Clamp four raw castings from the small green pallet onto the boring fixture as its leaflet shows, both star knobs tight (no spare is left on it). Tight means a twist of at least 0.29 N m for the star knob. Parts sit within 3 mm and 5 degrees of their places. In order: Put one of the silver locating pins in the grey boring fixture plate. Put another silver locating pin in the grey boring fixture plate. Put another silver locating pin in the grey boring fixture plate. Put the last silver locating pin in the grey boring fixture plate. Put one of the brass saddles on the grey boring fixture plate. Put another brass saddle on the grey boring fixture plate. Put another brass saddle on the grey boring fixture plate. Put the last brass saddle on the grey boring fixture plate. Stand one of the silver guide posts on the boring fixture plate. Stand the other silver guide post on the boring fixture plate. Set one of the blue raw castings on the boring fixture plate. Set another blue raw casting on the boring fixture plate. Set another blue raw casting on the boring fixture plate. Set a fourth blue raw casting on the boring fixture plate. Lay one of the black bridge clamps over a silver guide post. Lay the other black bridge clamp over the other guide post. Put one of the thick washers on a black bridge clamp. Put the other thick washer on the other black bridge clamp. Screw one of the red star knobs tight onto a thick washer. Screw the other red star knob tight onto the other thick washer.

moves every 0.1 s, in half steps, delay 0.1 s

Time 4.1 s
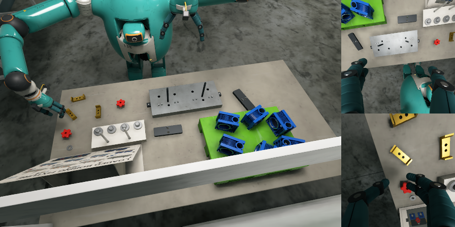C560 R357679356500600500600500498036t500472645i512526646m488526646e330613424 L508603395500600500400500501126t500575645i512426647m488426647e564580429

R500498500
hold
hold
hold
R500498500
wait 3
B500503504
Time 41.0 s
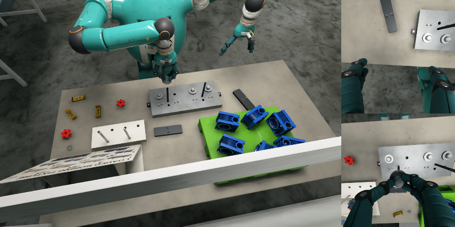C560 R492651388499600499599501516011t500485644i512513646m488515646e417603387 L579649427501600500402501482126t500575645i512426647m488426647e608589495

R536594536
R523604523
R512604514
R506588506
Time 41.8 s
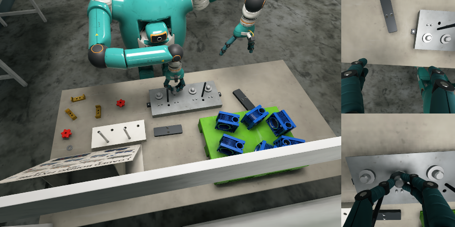C560 R500684395499600500599501516011t500485644i512513646m488515646e427622387 L579649427501600500402501482126t500575645i512426647m488426647e608589496

hold
R498506501498500497500
R498512501497500495500t500529483m500474487e489502498
R497516499e494502499
R499514498
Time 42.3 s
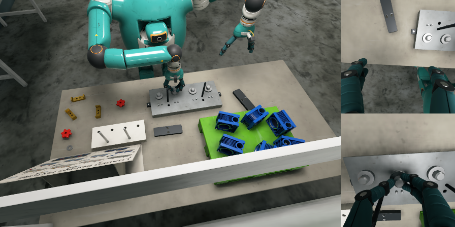C560 R500686395501600498599499516011t500485644i512513646m488515646e426622387 L579649427501600500402501482126t500575645i512426647m488426647e608589495

R500518500
R500524500
R500516500
hold
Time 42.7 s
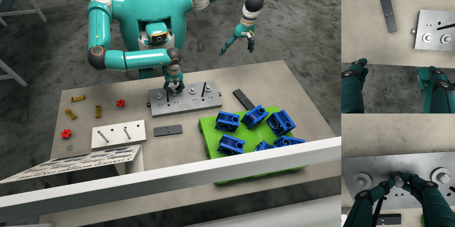C560 R500690395502600498599499516011t500485644i512513646m488515646e426624388 L579649427501600500402501482126t500575645i512426647m488426647e608589496

hold
R500502500t500523489i500480491m500480491
R500500500t500508497i500493498m500493498
Rt500499500i500501500m500501500
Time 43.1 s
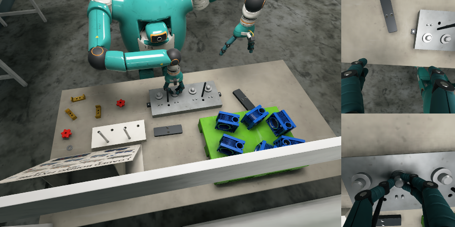C560 R500690395502600498599499516011t500485644i512513646m488515646e426625388 L579649427501600500402501482126t500575645i512426647m488426647e608589495

Rt500498500i500502500m500502500
Rt500498500i500503500m500503500
Rt500497500i500504500m500504500
Rt500493500i500510500m500507500
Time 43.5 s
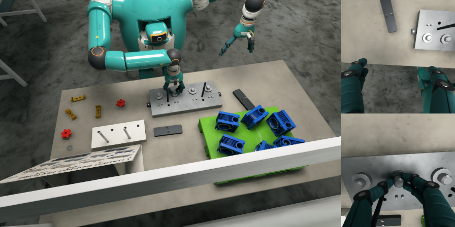C560 R500690395502600498599499516017t500482645i512515647m488517646e426625388 L579649427501600500402501482126t500575645i512426647m488426647e608589495

Ri500511500
Ri500510500
R500496500t500496500i500505500m500504500
R500476500
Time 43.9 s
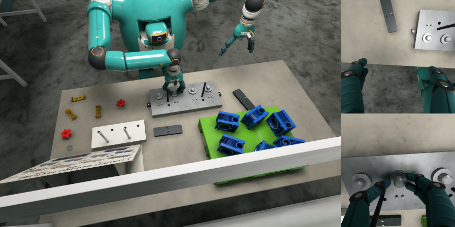C560 R500690395501600498599499516032t500475645i512526647m488524646e426625388 L579649427501600500402501482126t500575645i512426647m488426647e608589495

R499450498
R491422497
R481404496m500501500
R458406492
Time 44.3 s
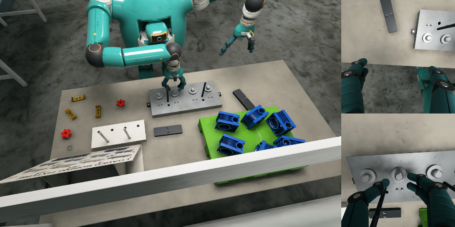C560 R499680395502600498599499516037t500473645i512527647m488526646e424619387 L579649427501600500402501482126t500575645i512426647m488426647e608589496

R435418486
R414442480503500501500
R401464478e402474508
R394486475
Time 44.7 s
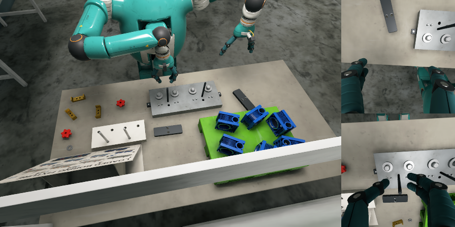C560 R486662392502600498599498516037t500473645i512527647m488527646e411610386 L579649427501600500402501482126t500575645i512426647m488426647e608589496

R392502476
R392516476
R392522476
R394528475
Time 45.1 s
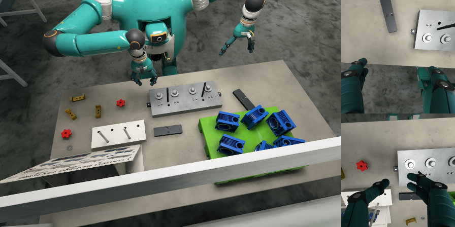C560 R462662387502600499599498516037t500473645i512527647m488527646e387609391 L579649427501600500402501482126t500575645i512426647m488426647e608589496

R395532477
R398536477
R398536477501500502500e425496558
R397538476e434492559
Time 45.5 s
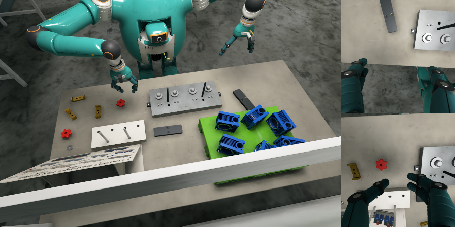C560 R439669382502600499599498516037t500473645i512527647m488527646e367611402 L579649427501600500402501482126t500575645i512426647m488426647e608589496

R397540476
R398544477
R401544478
R403548478
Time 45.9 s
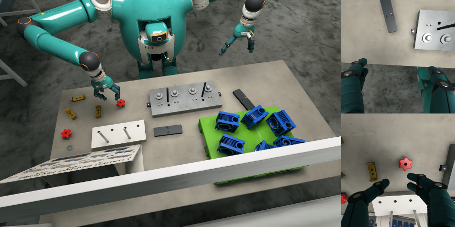C560 R417678377502600500599498516037t500473645i512527647m488527646e353610415 L579649427501600500402501482126t500575645i512426647m488426647e608589496

R409552479
R431552484
R456544489499498503500
R479526495
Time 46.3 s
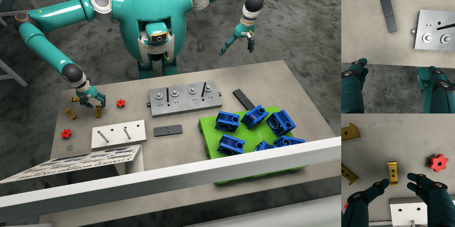C560 R398688372502600500599498516037t500473645i512527647m488527646e347610423 L579649427501600500402501482126t500575645i512426647m488426647e608589496

R494510499500500500500
hold
hold
R503520501
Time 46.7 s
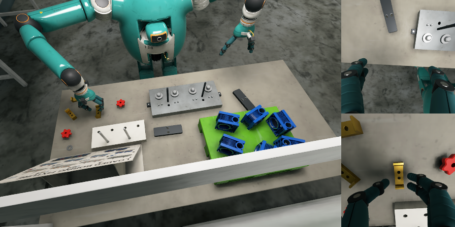C560 R396692372501600500599499517037t500473645i512527647m488527646e347612423 L579649427501600500402501482126t500575645i512426647m488426647e608589496

R506540501t500503500i500496500m500496500
R504546502t500504500i500495500m500495500
R503538501i500495500e506512491
R500524500t500504500i500495500m500495500
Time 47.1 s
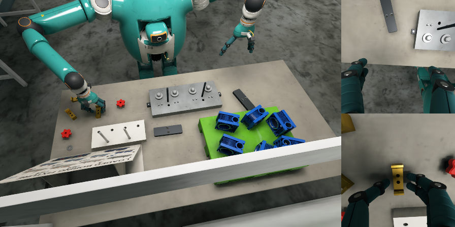C560 R396699372501600500599499517032t500475645i512525647m488524646e348615422 L579649427501600500402501482126t500575645i512426647m488426647e608589495

R500508500t500503501i500495500m500495500
Rt500503501
Rt500504500i500495500m500495500
Rt500504500i500495500m500501500
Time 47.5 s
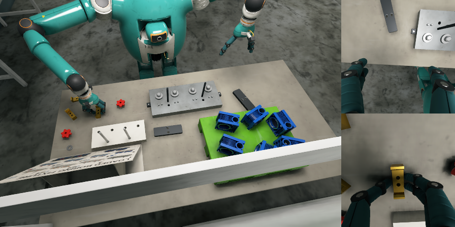C560 R396700372501600500599499517025t500478645i512520646m488519647e348615421 L579649427501600500402501482126t500575645i512426647m488426647e608588495

Rt500504500i500495500m500501500
Rt500501500i500499500m500499500
Rt500506498i500496498m500494498
Rt500513496i500491497m500489497
Rt500516494i500488496m500488496
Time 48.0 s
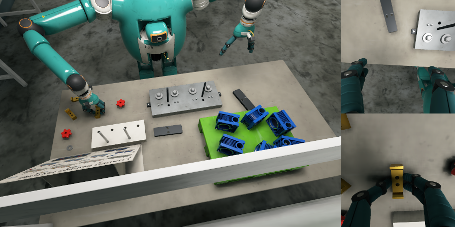C560 R396700372500600500599500517022t500478645i512517647m488517646e348615421 L579649427501600500402501482126t500575645i512426647m488426647e608589495

hold
hold
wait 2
R506488498502496499500
R516466492502490499500
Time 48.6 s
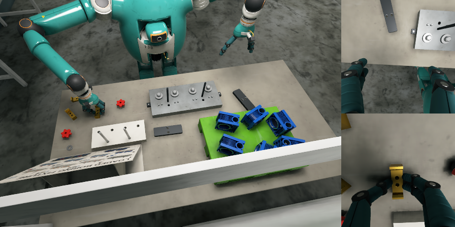C560 R396701372500600500599500517019t500480645i512516646m488516646e348615421 L579649427501600500402501482126t500575645i512426647m488426647e608589495

R541450472499480498500
R565450461500472500500
R582460454501470502500
R590470451500468500500
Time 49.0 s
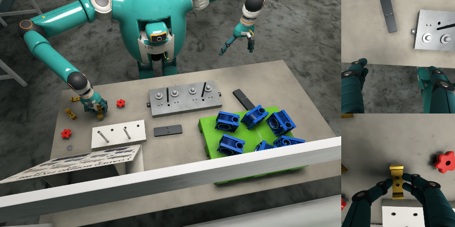C560 R404692367501600500595499530019t500480645i512516646m488516646e352615416 L579649427501600499402501482126t500575645i512426647m488426647e608589496

R595478455500468500500
R597482458498468501500
R599486465498468501500
R601488471498468501500e582506447
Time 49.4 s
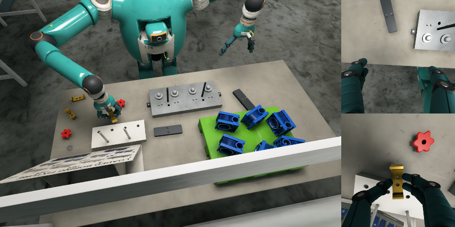C560 R425687357500600501585499552019t500480645i512516646m488516646e367619402 L579649427501600500402501482126t500575645i512426647m488426647e608589495

R604490476500468500500e586502452
R606492482500466500500e587504458
R606494489498466501500e589506467
R605494499498468501500e587504472
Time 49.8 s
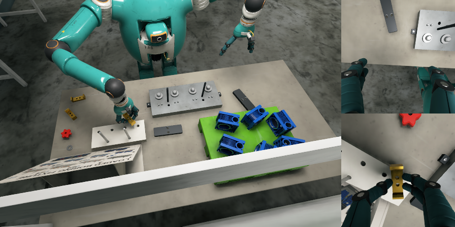C560 R447685352500600501570499572019t500480645i512516646m488516646e386620392 L579649427501600500402501482126t500575645i512426647m488426647e608589496

R605494506499468498500e588502480
R605498513500468500500e586504485
R606496521499468498500e587500490
R602500530500468500500
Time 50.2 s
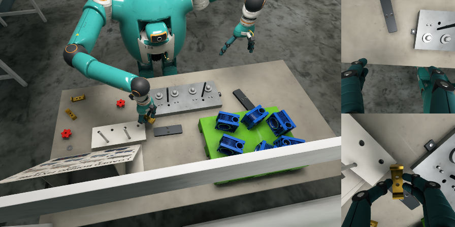C560 R470684352499600500550500587019t500480645i512516646m488516646e406621387 L579649427501600500402501482126t500575645i512426647m488426647e608589496

R599496537498468501500
R597498543498468501500
R593502548499468498500
R592502554499468498500
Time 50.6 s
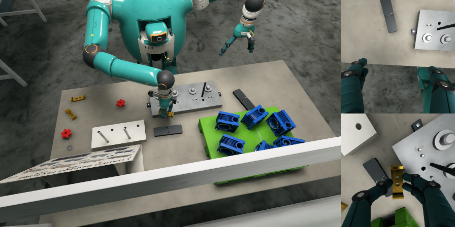C560 R492684360499600500528500596019t500480645i512516646m488516646e424622387 L579649427501600500402501482126t500575645i512426647m488426647e608589495

R588502559500468500500
R586504563500468500500
R581508566499468498500e569498521
R575512565499470498500
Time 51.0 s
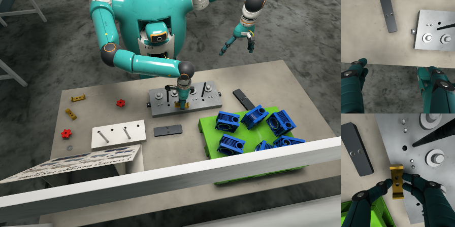C560 R512684373499600500503500600019t500480645i512516646m488516646e440623391 L579649427501600500402501482126t500575645i512426647m488426647e608589495

R559514555500474500500
R540518541500480500500
R521512520
R506504506
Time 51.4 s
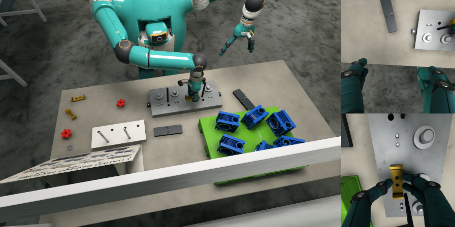C560 R525688385499600499484501599019t500480645i512516646m488516646e452624396 L579649427501600500402501482126t500575645i512426647m488426647e608589495

hold
hold
R508504502502498499500
R517508503
